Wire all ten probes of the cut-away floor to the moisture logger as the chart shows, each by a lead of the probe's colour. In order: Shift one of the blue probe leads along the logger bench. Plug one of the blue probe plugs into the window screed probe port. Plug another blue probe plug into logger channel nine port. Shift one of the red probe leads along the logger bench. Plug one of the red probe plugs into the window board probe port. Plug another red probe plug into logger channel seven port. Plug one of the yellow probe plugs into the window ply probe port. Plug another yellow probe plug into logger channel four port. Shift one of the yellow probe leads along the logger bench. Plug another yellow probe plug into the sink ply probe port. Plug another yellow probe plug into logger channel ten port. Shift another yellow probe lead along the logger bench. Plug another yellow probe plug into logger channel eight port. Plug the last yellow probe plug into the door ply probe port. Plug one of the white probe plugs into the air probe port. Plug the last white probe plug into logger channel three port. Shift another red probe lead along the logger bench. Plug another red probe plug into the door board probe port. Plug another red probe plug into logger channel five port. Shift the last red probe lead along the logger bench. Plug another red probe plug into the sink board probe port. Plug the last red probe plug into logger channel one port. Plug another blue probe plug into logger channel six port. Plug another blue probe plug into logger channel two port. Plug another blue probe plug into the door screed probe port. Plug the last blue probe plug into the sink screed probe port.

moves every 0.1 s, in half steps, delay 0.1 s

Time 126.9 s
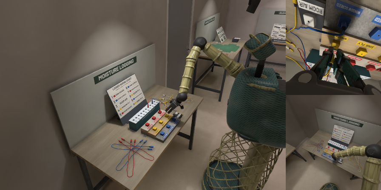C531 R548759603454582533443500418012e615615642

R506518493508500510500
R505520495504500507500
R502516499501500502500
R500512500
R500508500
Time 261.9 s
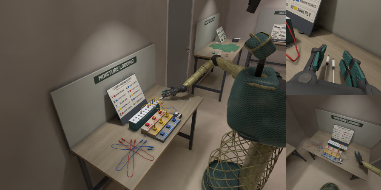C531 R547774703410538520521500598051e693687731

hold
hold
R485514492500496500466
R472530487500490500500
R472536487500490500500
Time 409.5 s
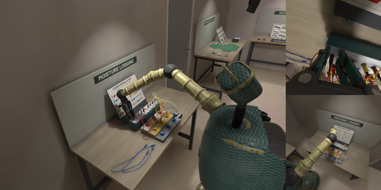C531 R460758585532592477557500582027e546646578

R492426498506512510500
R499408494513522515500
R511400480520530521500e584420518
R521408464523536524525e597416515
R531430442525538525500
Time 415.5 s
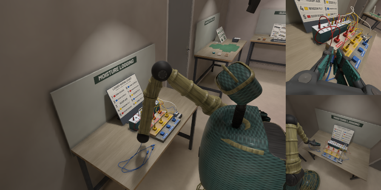C531 R491746529496557582600501505012e524597486

R501418548480446497500
R501424562479448495500
R503436579477448492500e637428624
R501448591478450489500e639446631
R499460597477450486500e628466616
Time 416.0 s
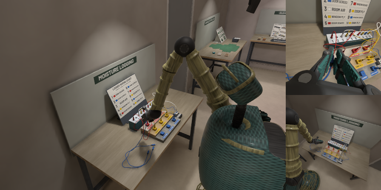C531 R492727547464573558585501552012e560575514

R500472601478452482500e597478575
R501482597480460481500e546486522
R498490586482466481500e483494459
R493494581484468480500
R492496583485468476500e399526424
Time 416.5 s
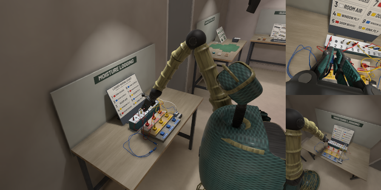C531 R492723573462588527560502580012e566572514

R493500587484468471500e398544461
R497510596484468465500e396564495
R497518604483468461500e394582522
R495526604484470457500
R496534600487472454500
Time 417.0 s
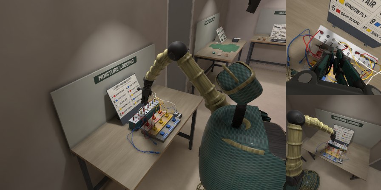C531 R492726599489599502533501594012e538591515

R498548594489474452500
R498560586491478453500e420624565
R498570567492482455500e434624560
R500574549496486458500
R499566529498488467500
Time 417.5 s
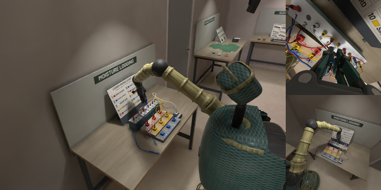C531 R492742621533594494515501599012e517625531

R497550512499492477500
R500528502499496487500
R502510499
hold
hold
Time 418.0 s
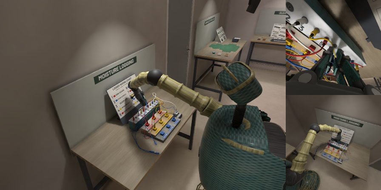C531 R492749623544589494511501599012e513636533

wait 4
R500500498
hold
hold
R500498498
R498500500
R492506500
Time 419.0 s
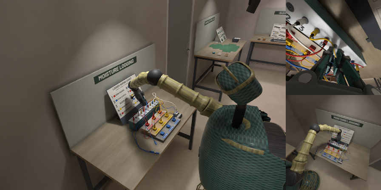C531 R491749623544590494511501599012e512636533

R487512503
R483516504502500499500
R485516503
R492514500
R500512498
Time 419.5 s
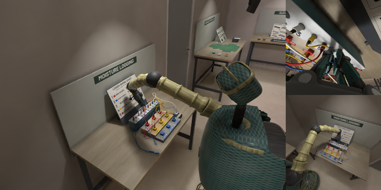C531 R488754623545589495511500599012e511641534

R504506493
R505500489
R503498488
R503498486
R505500487
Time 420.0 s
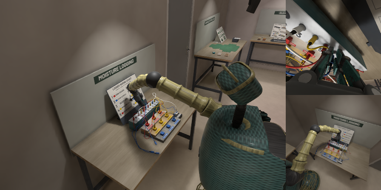C531 R489754621545589495511500599012e510640533

R505500489
R501498494
R500496502
R496496509
R495496513
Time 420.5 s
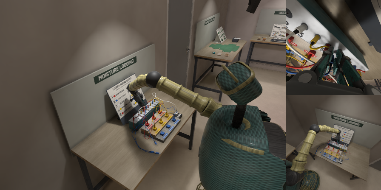C531 R489754621545589495511500599012e510640532

R495498513
R498500508
R500502502
R500504500
R500506498
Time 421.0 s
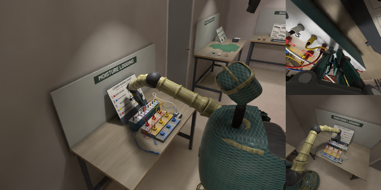C531 R488755623545589495511500599012e511641534

R500506498
hold
hold
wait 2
R500504500
R500510500
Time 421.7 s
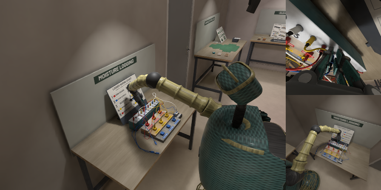C531 R488756623545589495511500599012e510642534

R500512498
R500514498
R500516498
R500516498
R500520498
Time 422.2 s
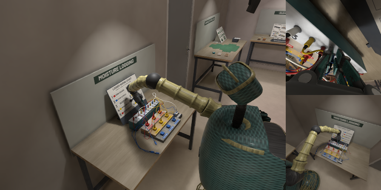C531 R488758623546589496511499599012e510644535

R500522498
R500520500
hold
R500518500500500502500
hold
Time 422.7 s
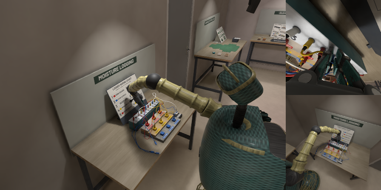C531 R488758623545589495511500599012e510644535

hold
R500506500
R500498500
R500496500
R500496498500500500515
hold
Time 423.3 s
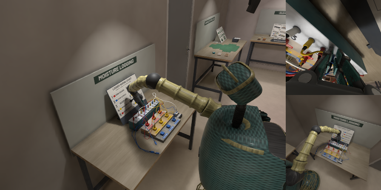C531 R488758623545589495511500599016e510643535

R502498500
hold
R500496500
R495476497
R489452493501498502500
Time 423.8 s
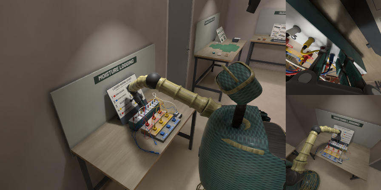C531 R488756623545589495511500599027e510642535

R486428482500484508500
R486412466500470516500
R493410445499460522500
R504420431498454524525
R513440421494450523500
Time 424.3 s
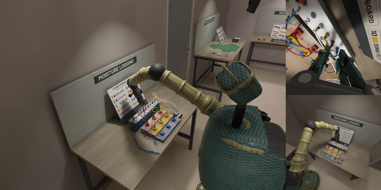C531 R486736612530595506482500598027e519615521

R517456414492450525500e584378469
R520468408488452524500e595390488
R523474407487450521500e600404504
R523480407485450521500
R522484409481452520500
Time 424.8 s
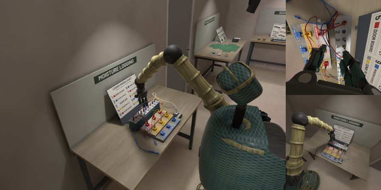C531 R491727587505600505438499578052e544587517

R524488409479452518500
R524490411478450515500
R523490413476450513500
R525492415474450512500
R524496417473450510500
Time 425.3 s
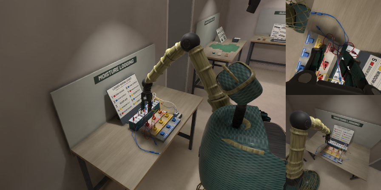C531 R497724562492599485409499541052e570577532

R524500419472452506500e564518585
R523506421472452504500
R521510421473450502500
R519518422471450499500
R518526426470450495500
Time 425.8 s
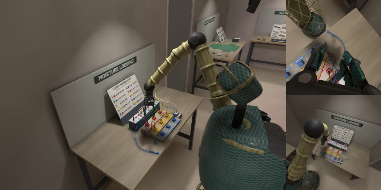C531 R503726540502591459400499494052e581584550

R517534432473450493500
R514542435473452491500
R511548437474452488500
R510554443477450486500
R507562446477450484500e405582518
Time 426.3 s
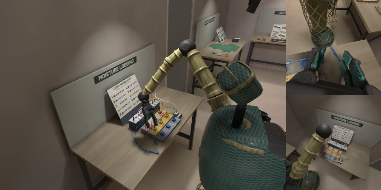C531 R506737522532578447414501449052e565600560

R506566450477452484500e400586506
R505570456480452483500e390586486
R502574457484450480500e386590470
R499578461487450478500e385594458
R498578465487452478500
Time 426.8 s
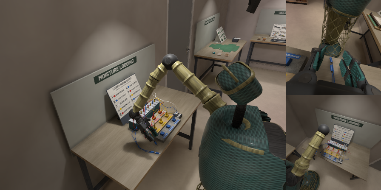C531 R507757510569560458448501415052e534625556

R499574471489456479500
R502568476492460482500
R500552482495468486500
R499536485498478489500
R499518494
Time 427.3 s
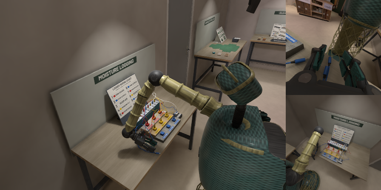C531 R506773504588544481479500402052e513645542

R500506498500496500500
hold
hold
R511510498502498500472
R523520497501496502500
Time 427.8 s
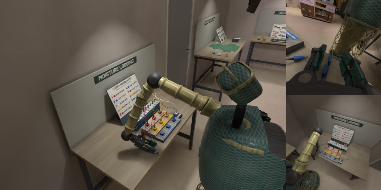C531 R507775504588544483481500402048e512646541

R533522498501492504500
R535522498501492504500e500500500
R523524497e498510501
R511526498501498502500e494514499
R502520500e494514499
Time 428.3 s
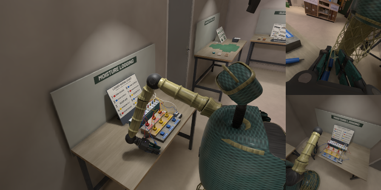C531 R514782503588547488486500401024e511648540

R500512498
R500506498
hold
R500504498500500500490
R500504498500500500490
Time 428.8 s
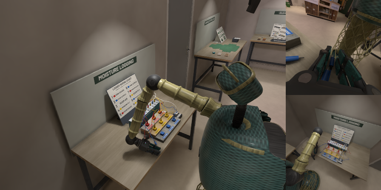C531 R514783503588547488486501401024e511649540

R500504498500500500490
R500504500500500500493
R502504500500500502493
R502504500500500502494
R500504500500500500494
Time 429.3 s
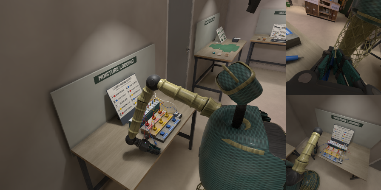C531 R514783503587547488486500401012e511649540

R500504500500500500494
hold
hold
R493494488500506502500
R479484476500514502500
R457476467500518500500
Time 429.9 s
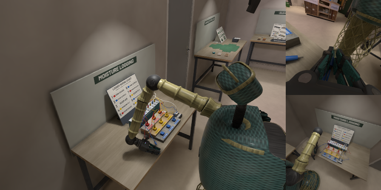C531 R512782502587547486483500401012e511648540

R437476462498520500500
R427484462498520500500
R425492463500520500500
R425498461500518500500e486530490
R428502458500518500500
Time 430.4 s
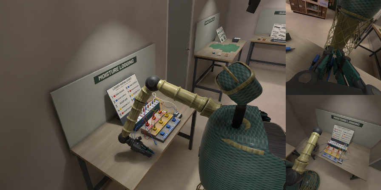C531 R494778492583547470466500406012e508652537

R434506459500518500500
R443510464498518500500
R461512476498518501500
R480512489500516502500
R495506497500510500500
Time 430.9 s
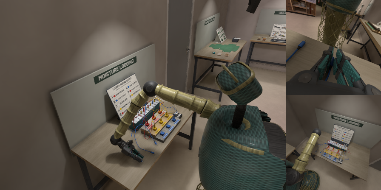C531 R479780483577547457452500412012e506659535

hold
hold
hold
R500506500
R500512500500500500515
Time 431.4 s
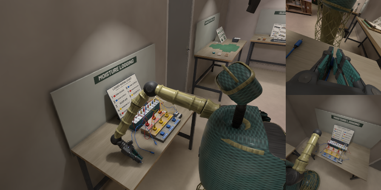C531 R479781483576547455449500414012e506660536

hold
hold
hold
R500496500
R500480500
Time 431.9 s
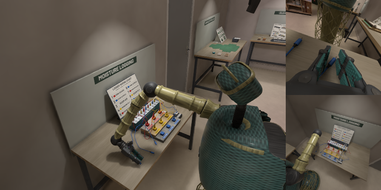C531 R479782483576547455449500414027e505661536

R500458502501500502500
R498432508506498510500
R494416515510496519500e534402506
R485424537516494529500e541396508
R473444561519492533500
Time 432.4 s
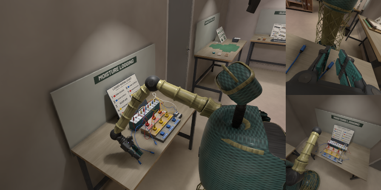C531 R477767486571557459451500413027e513640537

R462466579518492535500
R456484586518492535500
R458496589518492537500
R458502589518492537500
R458506589518492537500
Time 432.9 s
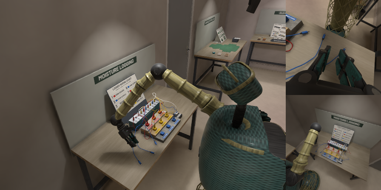C531 R467760509549584476457499410027e522624539

R458508589517492539500e529472517
R462512581514492536500
R466512572513492532500
R474514555510494525500
R481512537508496518500
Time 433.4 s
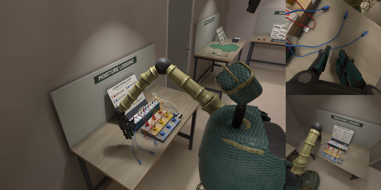C531 R457763531522597491464499407027e528620544

R491508520
hold
hold
hold
hold
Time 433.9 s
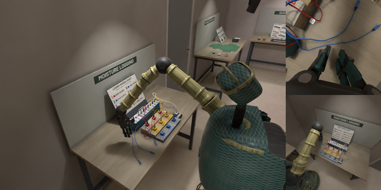C531 R456765535516598494465500406027e528619544

R499500498
R504498501504500499500
R513494507511500497500
R525488514518500494500
R536484521527500492500
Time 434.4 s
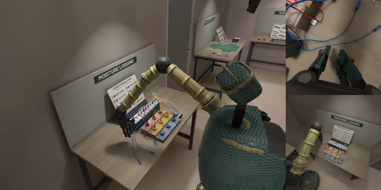C531 R458764536518598499465505406027e527616538

R539482524531500489500
R538482522530500489500e485470426
R532484520525502492500
R523490516518500492500
R514494510512500495500
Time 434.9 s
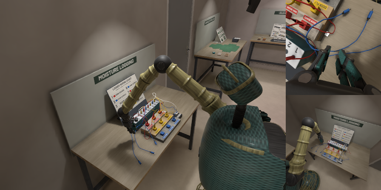C531 R467759542526594522466531411027e524608521

hold
hold
hold
R503498486493506496525
R506496466483514494500
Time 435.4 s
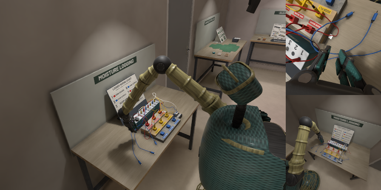C531 R468759543528593525466534412027e524608520

R509496447472522489500
R510494434465526483500
R510494426462528480500
R509494420460530478500e503548571
R510496416461530474500e497556563
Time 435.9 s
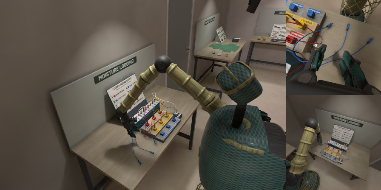C531 R470757526542590490450514415052e526616537

R512496418461530472500e493558554
R512504416463528473500e490564549
R510512416463528473500e485574546
R512526418464528471500
R510540424464528471500
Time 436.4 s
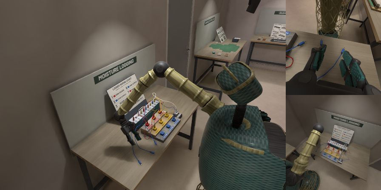C531 R473759503554568450430502428052e523634548

R509554436465526473500
R505560452468524478500
R505554470475520484500
R503540480482516488500
R500522490
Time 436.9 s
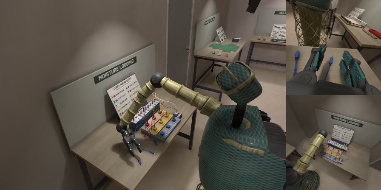C531 R475772490552540424417500444052e519658556

hold
hold
hold
R509514490498500500472
R516530477
